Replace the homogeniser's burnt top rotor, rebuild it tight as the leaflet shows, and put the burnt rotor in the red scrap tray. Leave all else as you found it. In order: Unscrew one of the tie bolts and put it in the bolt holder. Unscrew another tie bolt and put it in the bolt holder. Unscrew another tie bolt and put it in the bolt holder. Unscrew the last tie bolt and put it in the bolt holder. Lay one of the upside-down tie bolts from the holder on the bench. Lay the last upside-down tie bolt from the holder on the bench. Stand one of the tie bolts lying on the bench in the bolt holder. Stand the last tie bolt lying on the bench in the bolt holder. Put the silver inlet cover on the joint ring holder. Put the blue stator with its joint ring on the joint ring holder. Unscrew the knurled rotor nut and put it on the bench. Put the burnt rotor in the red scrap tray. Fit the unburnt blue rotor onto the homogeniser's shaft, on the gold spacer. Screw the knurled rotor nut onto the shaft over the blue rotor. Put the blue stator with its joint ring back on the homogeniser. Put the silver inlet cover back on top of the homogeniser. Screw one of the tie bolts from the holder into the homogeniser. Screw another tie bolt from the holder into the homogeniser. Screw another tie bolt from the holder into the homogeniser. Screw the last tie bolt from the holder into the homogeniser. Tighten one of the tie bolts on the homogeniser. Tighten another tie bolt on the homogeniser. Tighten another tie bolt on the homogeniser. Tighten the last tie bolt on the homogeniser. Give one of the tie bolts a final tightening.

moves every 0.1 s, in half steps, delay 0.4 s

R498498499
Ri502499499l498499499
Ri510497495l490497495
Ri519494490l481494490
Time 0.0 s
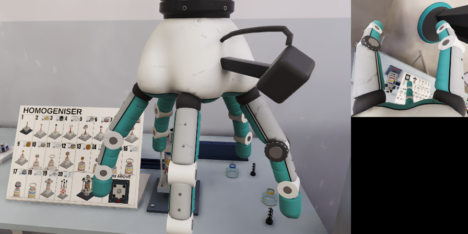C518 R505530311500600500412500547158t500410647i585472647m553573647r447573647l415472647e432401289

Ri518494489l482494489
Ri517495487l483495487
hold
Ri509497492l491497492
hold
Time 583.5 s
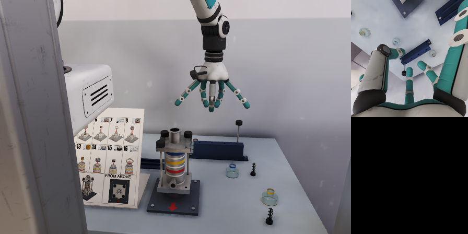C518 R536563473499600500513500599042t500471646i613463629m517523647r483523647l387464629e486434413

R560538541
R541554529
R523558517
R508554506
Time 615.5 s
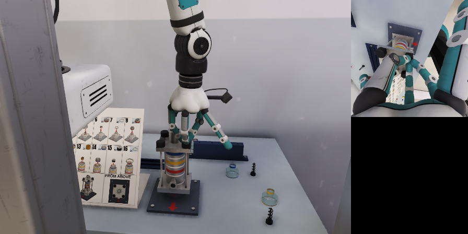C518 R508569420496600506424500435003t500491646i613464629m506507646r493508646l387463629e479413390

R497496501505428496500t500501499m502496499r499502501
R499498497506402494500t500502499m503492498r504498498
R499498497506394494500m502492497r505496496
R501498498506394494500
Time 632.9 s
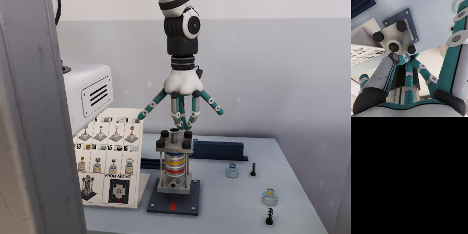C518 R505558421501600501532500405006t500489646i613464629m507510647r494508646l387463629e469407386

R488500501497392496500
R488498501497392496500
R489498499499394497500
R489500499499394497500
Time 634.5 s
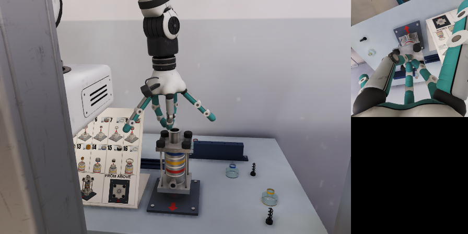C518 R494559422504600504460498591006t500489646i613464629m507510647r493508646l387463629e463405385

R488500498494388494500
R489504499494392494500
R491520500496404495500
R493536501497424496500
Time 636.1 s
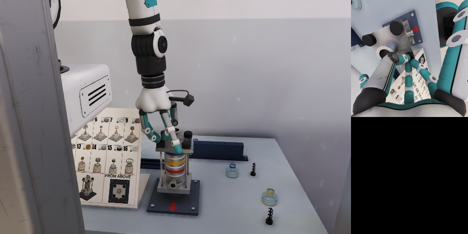C518 R489569423506600505400506504003t500489646i611464631m506507645r493506645l388464630e467410395

R499518497508604506500l502501501
R498518499506604506500
R497518501506606506500
R499518502508606506500
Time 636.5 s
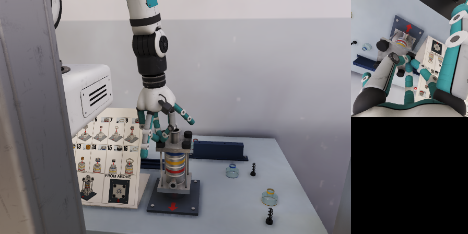C518 R489569423506600505431501572003t500491645i605466636m507508645r494507645l392465634e467410395

R499518502508604506500
R502516501506604506500
R501516503506604506500
R501516503507592504500
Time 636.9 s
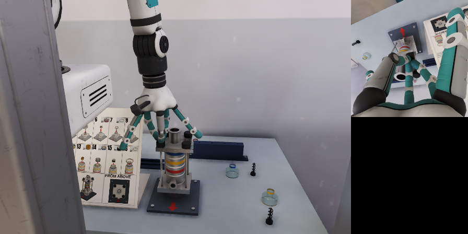C518 R489569422506600504490496599003t500492645i602466638m506509645r493507646l398467639e467410395

R502516501504556502500
hold
hold
R502492501498500504500
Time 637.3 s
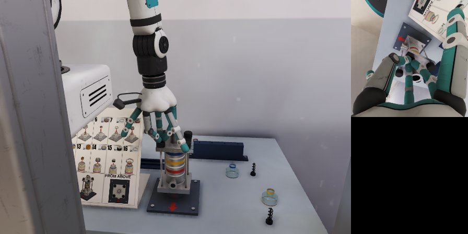C518 R489569422506600505561493579002t500493644i602466638m506509645r493507645l398467639e467410395

R504468502496498507500
R506448506494484508500i499501500l495498496
R511444508494466508500
R522462514494438506500
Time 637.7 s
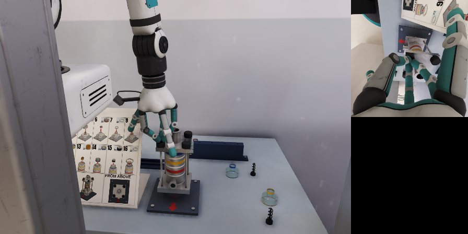C518 R489569422506600505578492562002t500493644i602466638m506508645r493507645l398467639e467410395

R530484521497416505500
R532496524497404505500
R534498525498402504500
R532500524500402504500
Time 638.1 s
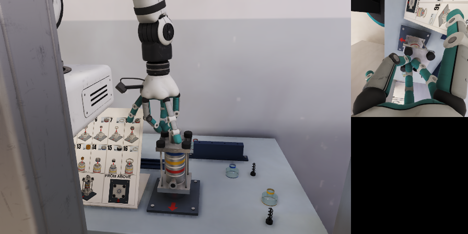C518 R491559424500600501566499575003t500492645i601467638m507508646r493507646l396466637e464406388

R532500524502400505500
R532500524502398505500
R534498525502398505500
R534500525503398506500
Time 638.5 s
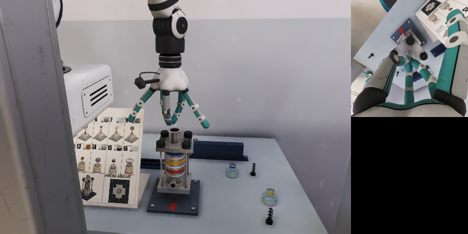C518 R498558430497600498502502600003t500492645i601467638m507508646r493507646l396466637e468408391

R532510522504406505500
R526526519504416505500
R517540511503442504500
R509546505502472501500
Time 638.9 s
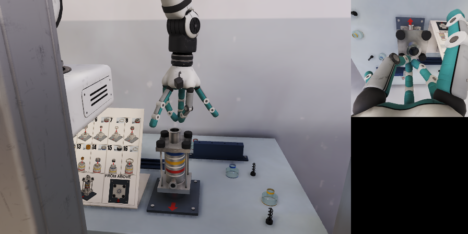C518 R505558435495600496433499574003t500492645i601467638m507508646r493507646l396466637e472412395

R502542501
R499536497
R497522496499532497500
R497518496495574497500
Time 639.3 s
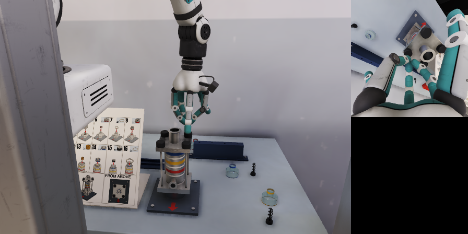C518 R510565439493600495405495531003t500492645i601467638m507508646r493507646l396466637e478418400

R497518496493600496500m498499500
R497518496493606496500
R497518496493608496500
R497518496493608496500
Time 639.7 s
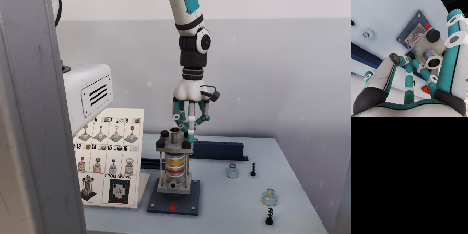C518 R510569439494600496410497544002t500493644i601467638m508508645r494507645l396466637e479420402

R497518496493608496500
R497518496492608498500
R497518496492608498500
R497518496493608496500
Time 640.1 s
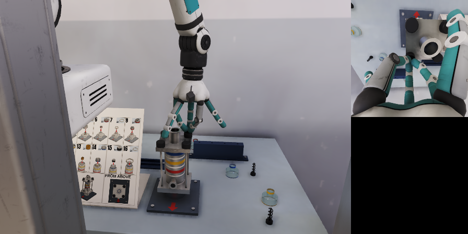C518 R510569439495600496466502594001t500492645i601467638m508506645r495506644l396466637e479420402

R495518497493608496500
R495518497493608496500
R495516497493608496500
R495516497493606496500
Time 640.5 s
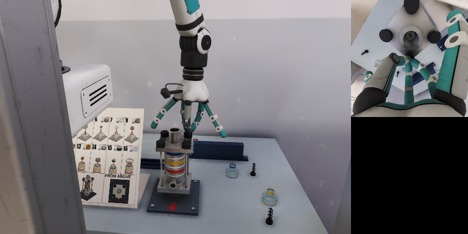C518 R510569439494600496542506590000t500492645i601467638m508505644r494504644l396466637e479420402

R496516498493606496500
R496516498493608496500
R496516500493608496500
R496516500493608496500
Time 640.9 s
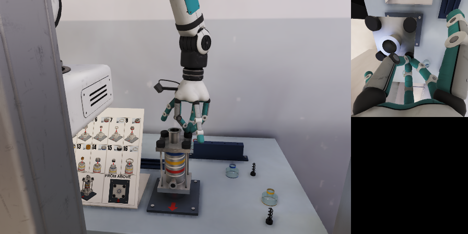C518 R510569439494600496590507543000t500493644i601467638m507504644r494504644l396466637e479420402

R497516501493608496500
R497516501493608496500
R497516501493608496500
R500516500493608496500
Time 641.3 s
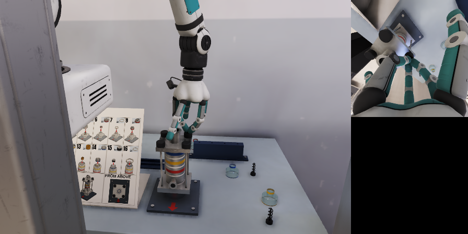C518 R510569439494600496594504467000t500493644i601467638m507505644r494505644l396466637e479420402

R500516500493608496500
R500516500494608494500
R500516500494608494500
R500516500495584497500
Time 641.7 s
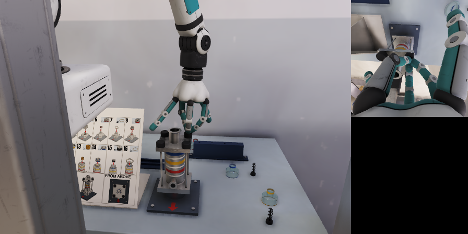C518 R510569439494600496544499410000t500494644i601467638m507505644r494507645l396466637e479420402

R500516500496542500500
hold
R500516500500502500500
hold
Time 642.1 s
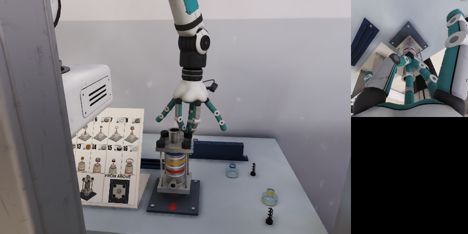C518 R510569439494600496467494406000t500494644i601467638m507505644r495507645l395466637e479420402

hold
R500492500501502498500
R498468499504500497500
R499438497506496494500
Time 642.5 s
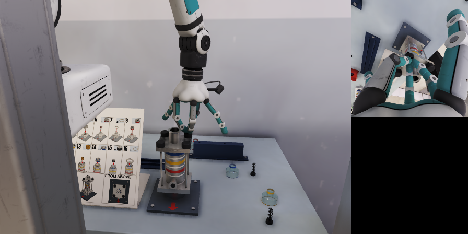C518 R510569439494600495451493413000t500494644i601467638m507505644r495507645l395466637e479420402

R497420494506488492500t500497502i509497493m499502501r500501501l494498495
R490432490506460494500
R484456487505430496500t500498501l496499496
R484478487502408496500i504498497l496499496
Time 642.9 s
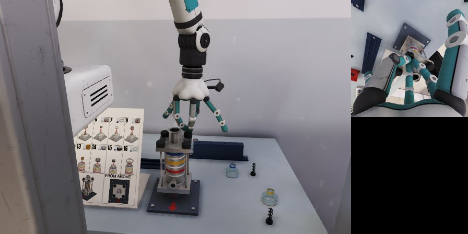C518 R510565439495600497451495413002t500492645i601467638m507507646r494508646l395466637e475415398

R483492484501396498500
R482500483501392498500i502499498l497499497
R482500483499392497500
R482498483499392497500i501500499
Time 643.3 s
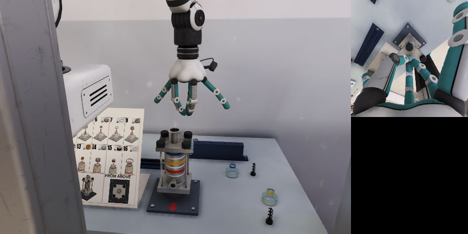C518 R508553437501600501486501401006t500490647i610465631m507508647r493509647l391465633e468408390

R482500483499390497500
R482500483499390497500
R482498483499392497500
R482500483497392496500
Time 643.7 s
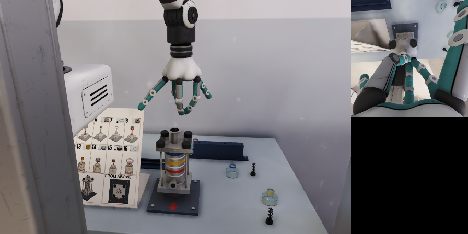C518 R504552435502600501561500420006t500490646i612463629m507508647r493509647l388464629e465406388

R482500483498392495500
R481500485498390495500
R480500482496390495500
R482498483496392495500
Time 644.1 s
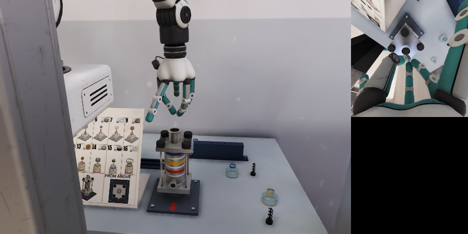C518 R500552431503600502599498489006t500490646i613463629m507508647r493509647l388464629e463405386

R482498483496392495500
R483500484496392495500
R482500483496392495500
R483502484497392494500
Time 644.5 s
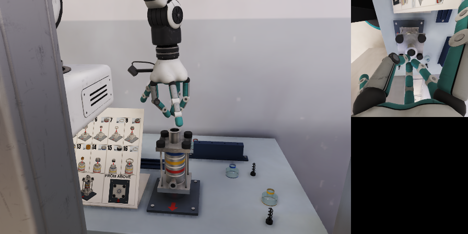C518 R497553429504600503582495556006t500490646i613463629m507508647r493509647l388464629e461404384

R482508483497394494500
R483522486496406495500
R490546490496436495500
R496564495497466496500
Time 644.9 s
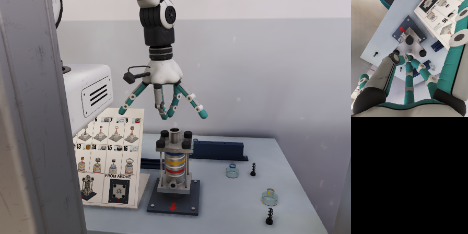C518 R492553425505600504507495600006t500490646i613463629m507508647r493509647l388464629e458402381

R499562497500486500500
R501550498
R501540498
R499530497500512500500
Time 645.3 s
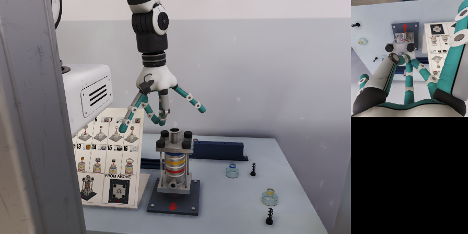C518 R489558423506600505453499588006t500490646i613463629m507508647r493509647l388464629e460404384

R499520497504548502500
R499520497504582505500t500499501
R499520497506598506500r502498499
R498520499506600506500t500501500i497501503m498500500r503497498l503501503
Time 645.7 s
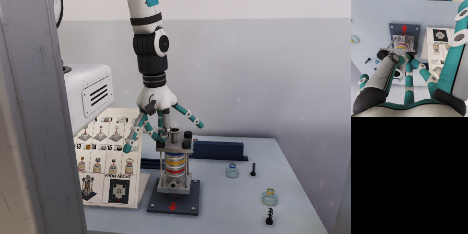C518 R489569423506600505448499585005t500490646i613463629m507508646r493509647l388464629e467410395

R498520499506600506500i496501504l504501504
R498520499505600507500i495502504l505501504
R499520497505602507500i494502505l506502505
R500520496502590508500i494502505l505502504
